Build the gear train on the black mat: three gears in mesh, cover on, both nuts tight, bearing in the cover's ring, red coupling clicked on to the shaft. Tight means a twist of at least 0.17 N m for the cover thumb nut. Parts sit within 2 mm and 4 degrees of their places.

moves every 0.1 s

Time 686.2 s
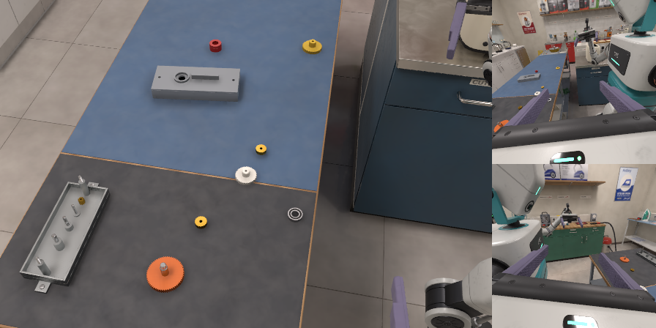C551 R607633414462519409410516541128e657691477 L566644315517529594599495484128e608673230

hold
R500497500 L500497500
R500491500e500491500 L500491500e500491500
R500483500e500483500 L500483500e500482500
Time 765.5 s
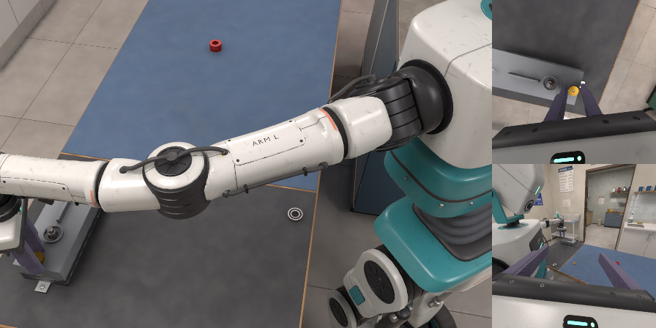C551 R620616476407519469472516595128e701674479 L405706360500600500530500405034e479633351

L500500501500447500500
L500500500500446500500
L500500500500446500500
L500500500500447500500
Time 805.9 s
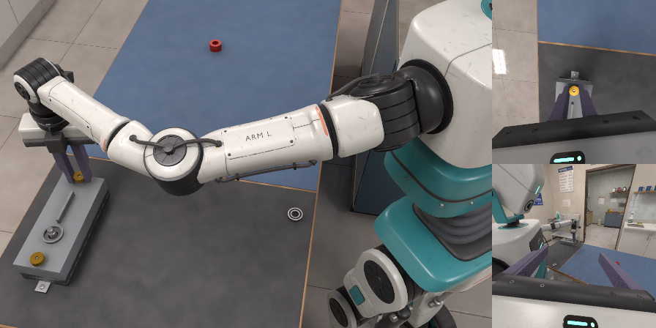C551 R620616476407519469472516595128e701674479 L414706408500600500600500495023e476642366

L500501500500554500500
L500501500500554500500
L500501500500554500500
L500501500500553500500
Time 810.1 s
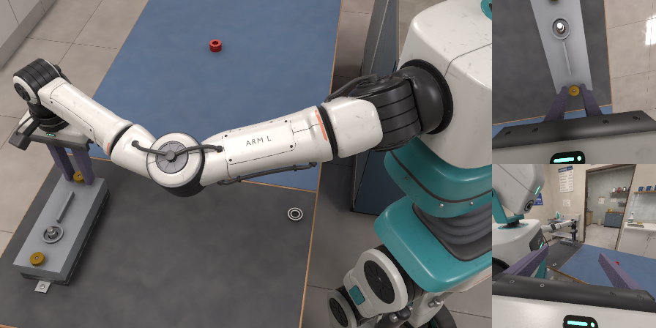C551 R620616476407519469472516595128e701674479 L414706408500600500401500515034e477645367

L500500500500447500500
L501500500500446500500
L501500500500450500500e501506502
L500500500500469500500
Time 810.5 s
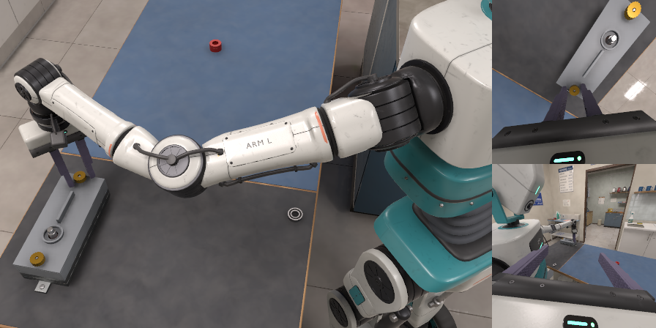C551 R620616476407519469472516595128e701674479 L414706408500600500418500443034e477647367

hold
hold
L500500500500500500478
hold
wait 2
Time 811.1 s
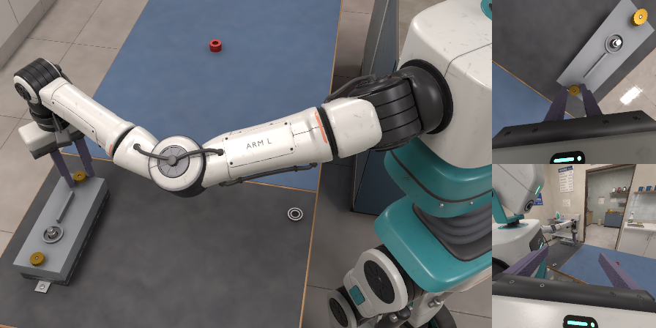C551 R620616476407519469472516595128e701674479 L414706408500600500420500440031e477647368

hold
hold
L501500500500504500500
L501500500500523500500
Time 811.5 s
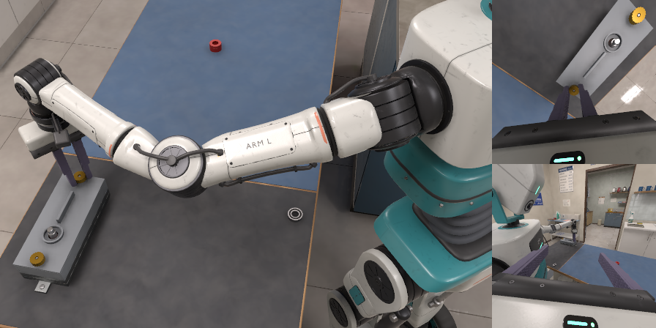C551 R620616476407519469472516595128e701674479 L414706408500600500416500446023e477647367

L501500500500543500500
L500500500500553500500
L500500500500554500500
L500501500500554500500
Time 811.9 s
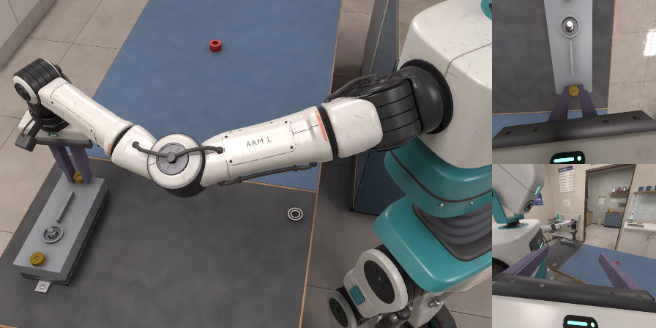C551 R620616476407519469472516595128e701674479 L414706408500600500402500521023e477646367

L500501500500554500500
L500501500500554500500
L500501500500554500500
L500501500500553500500
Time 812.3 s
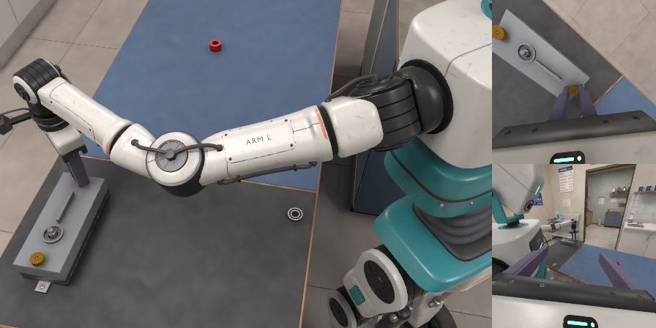C551 R620616476407519469472516595128e701674479 L414706408500600500449500586023e477644367

L500501500500553500500
L500501500500554500500
L500501500500554500500
L500501500500554500500
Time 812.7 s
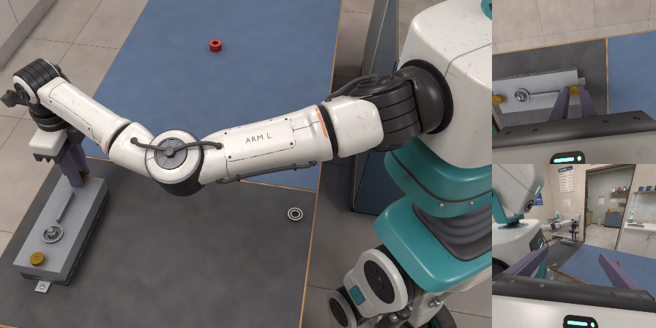C551 R620616476407519469472516595128e701674479 L414706408500600500529500596023e476643366

L500501500500554500500
L500501500500553500500
L500501500500553500500
L500501501500554500500
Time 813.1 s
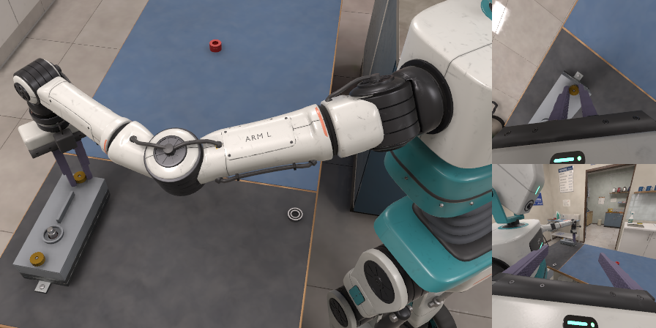C551 R620616476407519469472516595128e701674479 L414706408500600500590500545023e476642366

L500501501500554500500
L500501500500554500500
L500501500500554500500
L500501501500554500500
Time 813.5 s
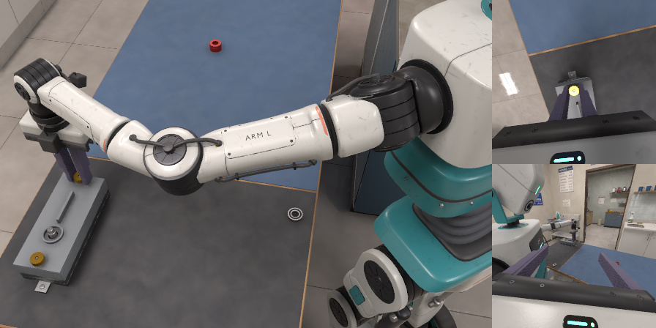C551 R620616476407519469472516595128e701674479 L414706408500600500593500464023e476642366

L500501501500553500500
L500501501500553500500
L500501500500554500500
L501501500500554500500
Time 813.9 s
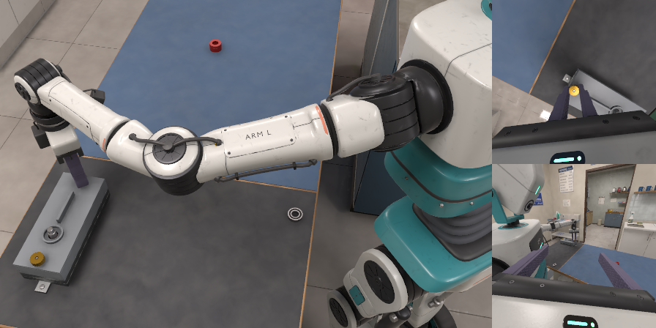C551 R620616476407519469472516595128e701674479 L414706408500600500538500407023e476641365

L501501500500554500500
L501501501500554499500
L501501501500550499514
L501501500500531500511
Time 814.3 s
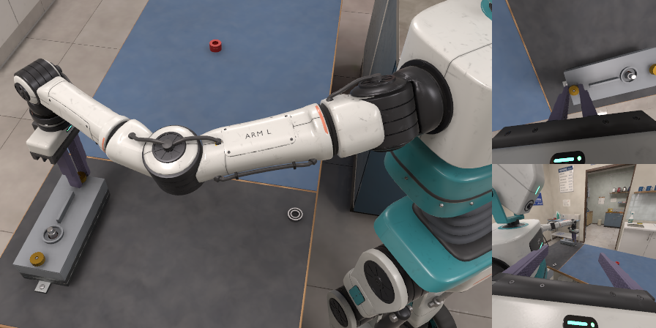C551 R620616476407519469472516595128e701674479 L414706408500600500464500407023e476640365

hold
hold
hold
L500500501500500500500
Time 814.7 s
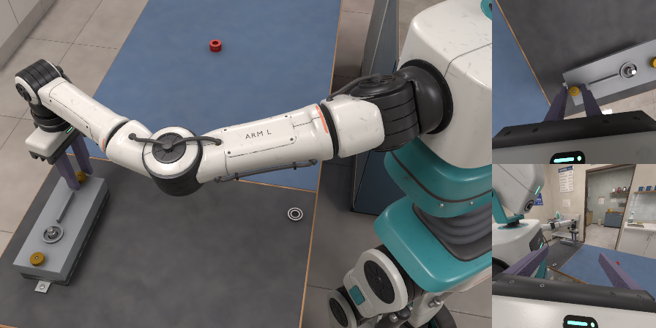C551 R620616476407519469472516595128e701674479 L414707408500600500461500408034e476640365

hold
L499499500
hold
L500500500
hold
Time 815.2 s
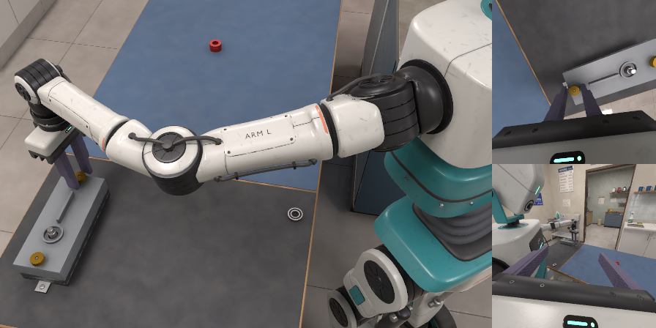C551 R620616476407519469472516595128e701674479 L414706408500600500460500408034e476640365

L500500500500496500500
L500500500500477500500
L500500500500457500500
L500500500500448500500
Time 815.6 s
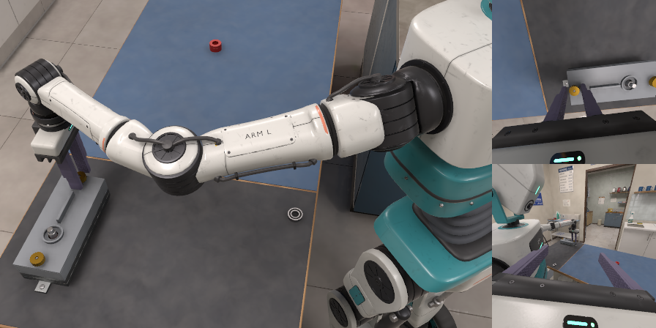C551 R620616476407519469472516595128e701674479 L414707408500600500494500400034e476641365

L500500500500446500500
L500500499500446500500
L500500499500446500500
L500500500500446500500e501505501
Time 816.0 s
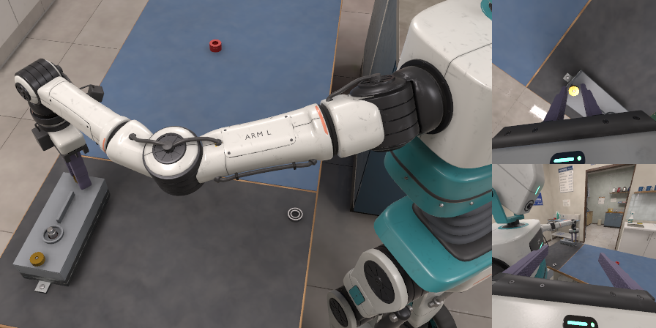C551 R620616476407519469472516595128e701674479 L414706408500600500569500428034e476641365

L500500501500446500500
L500501500500446500500
L500500500500446500500
L500500500500446500500
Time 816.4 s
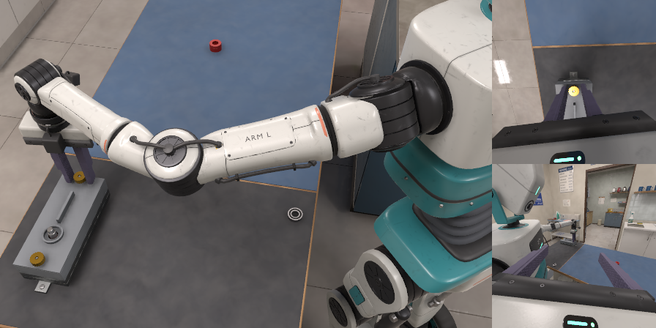C551 R620616476407519469472516595128e701674479 L414707408500600500600500502034e476643366

L500500500500446501500
L500500500500446501500
L499500500500446500500
L500500500500446500500
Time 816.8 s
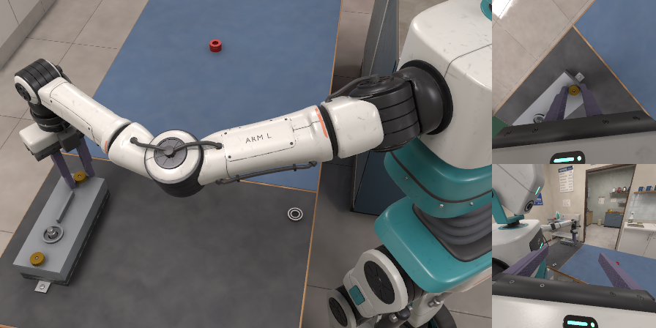C551 R620616476407519469472516595128e701674479 L414707408500600500566500575034e476643366

L500500501500446500500
L500500500500446500500
L500500500500446500500
L500500499500447500500
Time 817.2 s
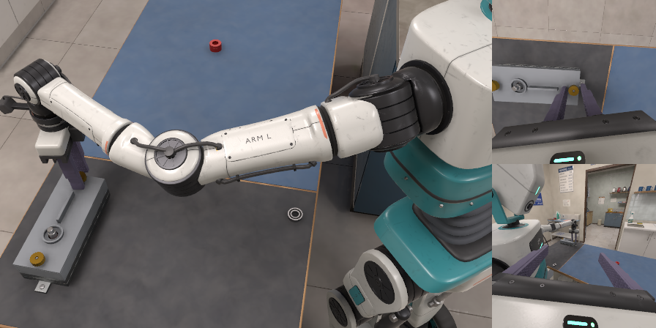C551 R620616476407519469472516595128e701674479 L414707408500600500489500599034e476644366

L500500500500447500500
L500500500500446500500
L500500500500446500500
L500500500500446500500e500505503
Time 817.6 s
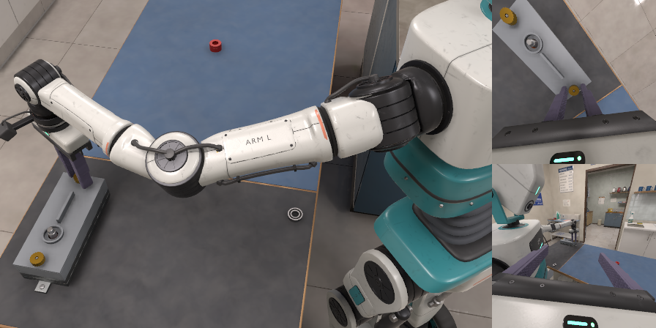C551 R620616476407519469472516595128e701674479 L414707408500600500420500560034e477644366

L501500500500446500500
L501501500500446500500
L500500500500446500500
L500500500500446499500
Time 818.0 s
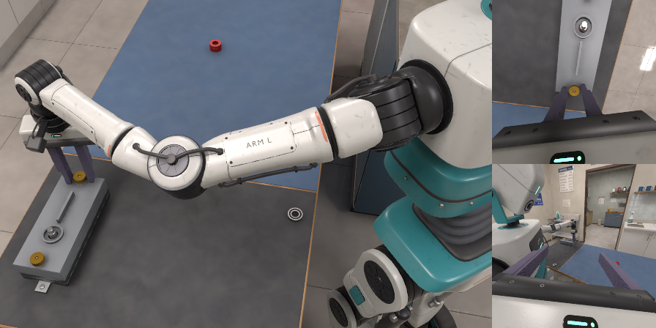C551 R620616476407519469472516595128e701674479 L414707408499600500402500481034e477646366

L500500500500450499500
L500500500500469500500
L500500500
L500500500500499500500
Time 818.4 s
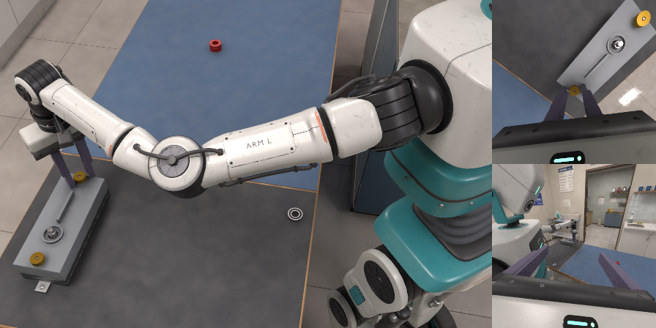C551 R620616476407519469472516595128e701674479 L414707408500600500422500438034e477647367

L500500500500500500478
hold
hold
hold
hold
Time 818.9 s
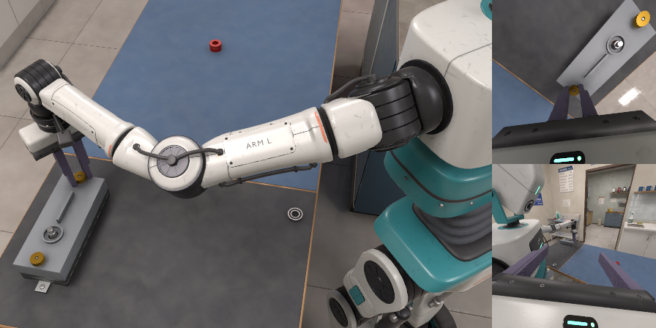C551 R620616476407519469472516595128e701674479 L414707408500600500422500437023e477647367

hold
L501500500500504499500
L501500500500522500500
L501500500500542500500
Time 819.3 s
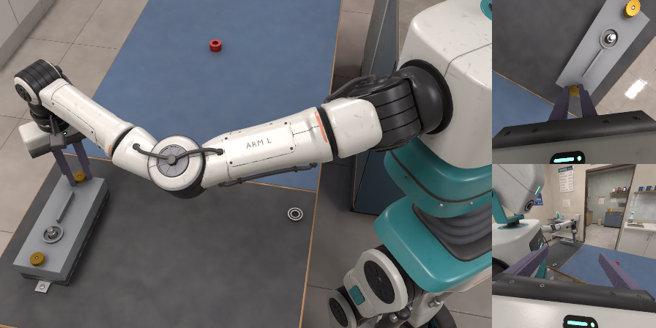C551 R620616476407519469472516595128e701674479 L414707408500600500410500457023e477647367

L501500500500551500500
L500500500500552500500
L500500500500553500500
L500500500500553500500
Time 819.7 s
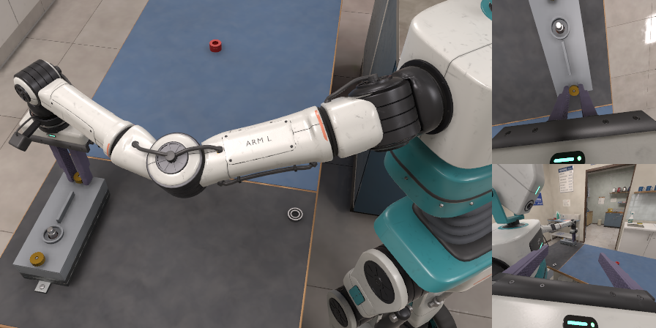C551 R620616476407519469472516595128e701674479 L414707408500600501406500535023e477645367

L500500500500552500500
L500500500500552500500
L500500500500552500500
L500500500500552500500
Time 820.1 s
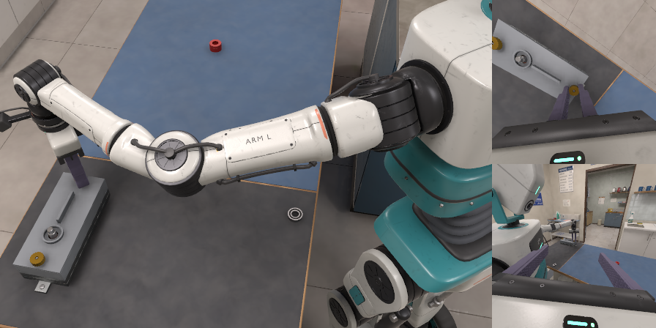C551 R620616476407519469472516595128e701674479 L414707408500600500460500592023e477644366

L500500500500552500500
L500500500500552500500
L500500500500552500500
L500500500500553500500
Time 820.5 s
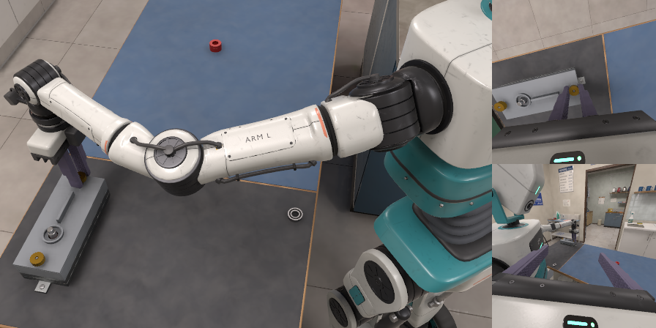C551 R620616476407519469472516595128e701674479 L414707408500600500538500593023e476643366

L500500500500553500500
L500500500500552500500
L500500501500552500500
L500500501500552500500
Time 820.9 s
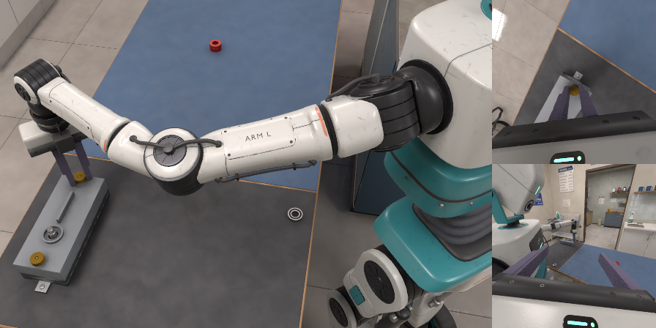C551 R620616476407519469472516595128e701674479 L414707408500600499593500537023e476642366

L500500500501552500500
L500500500501552500500
L500500500500552500500
L500500501500552500500
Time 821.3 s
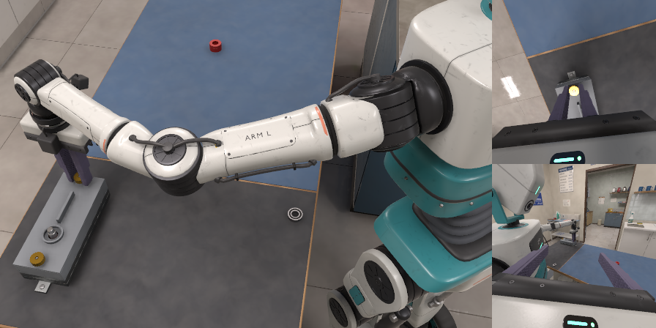C551 R620616476407519469472516595128e701674479 L414707408500600500592500460023e476642366

L500500501500553500500
L500500500500553500500
L500500500500553500500
L501500500500551500500
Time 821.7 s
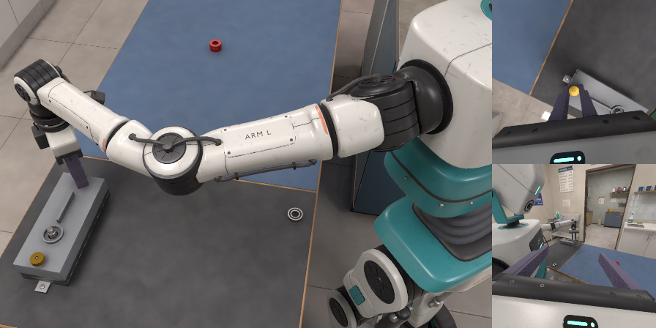C551 R620616476407519469472516595128e701674479 L414707408500600500536500407024e476641365

L500500500500541500500
L500500500500528500514
L500500500500515500510
hold
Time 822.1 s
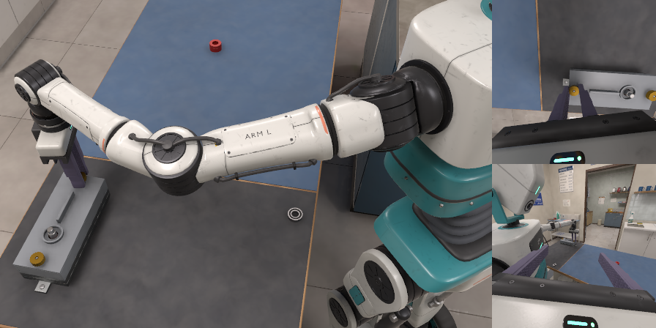C551 R620616476407519469472516595128e701674479 L414707408500600500501500400023e476641365

hold
hold
hold
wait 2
L500500500500478500500
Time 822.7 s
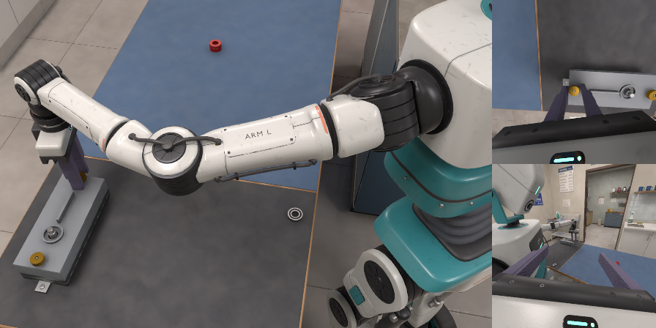C551 R620616476407519469472516595128e701674479 L414707408500600500505500400034e476641365

L500500500500456500500
L500499500500449500500
L500499500500448500500
L500499500500448500500e501505501
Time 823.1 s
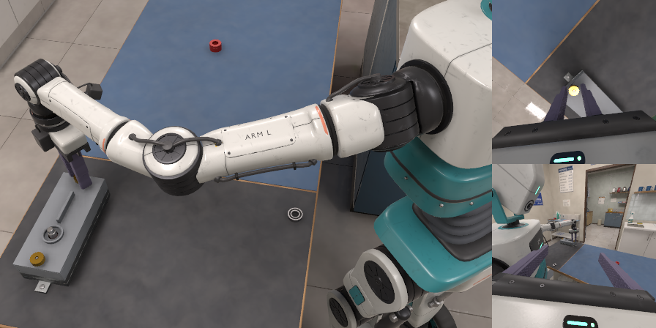C551 R620616476407519469472516595128e701674479 L414706408500600500574500433034e476641365

L500499500500448500500
L500499500500448500500
L500499500500452500500
L500500500500470500500
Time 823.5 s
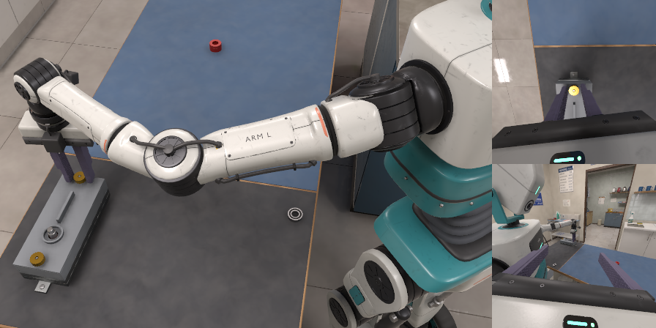C551 R620616476407519469472516595128e701674479 L414706408500600500600500499034e476642366

hold
L500500500500499500500
hold
L500498500
L500491500
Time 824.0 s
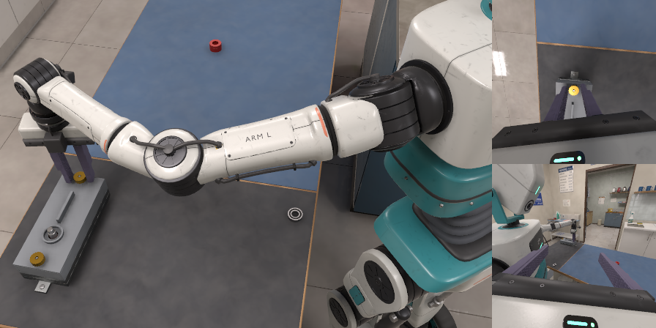C551 R620616476407519469472516595128e701674479 L414706408500600500600500503034e476642366

L503483500
L518481498504503500500
L535483496508507500528
L547488495509509500500
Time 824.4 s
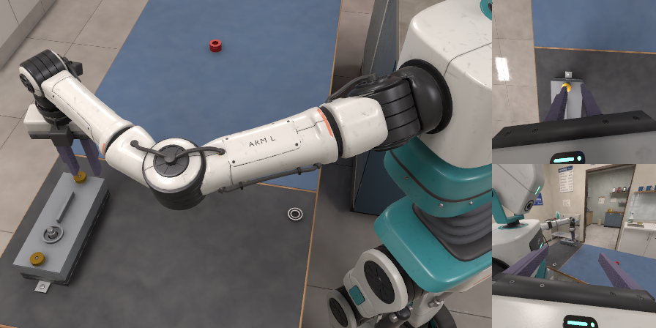C551 R620616476407519469472517595128e701674479 L422699407499600505600501498034e478636353

L553493496510510499500
L556498497511510497500e525437461
L556500496511509496500
L556501494511509496500
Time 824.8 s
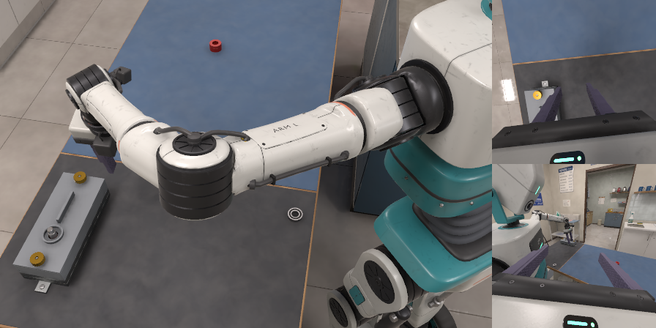C551 R620616476407519469472516595128e701674479 L445697406502598520599501484062e489611335

L556501494511509496500
L556500495511509496500
L556500495511510496500
L555500494510510496500
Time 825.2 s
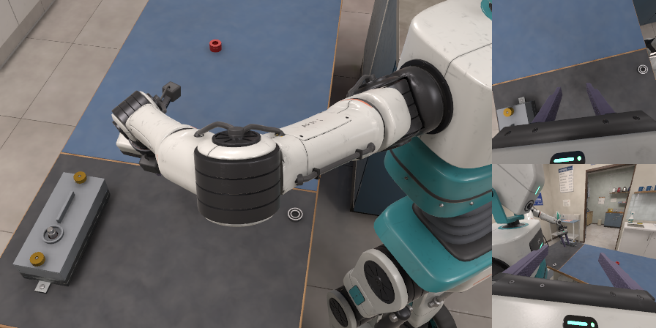C551 R620616476407519469472516595128e701674479 L470697403510593534595501470062e501600325

L555500494510510495500
L556500494510510495500
L556500494510509495500
L556501493510510494500
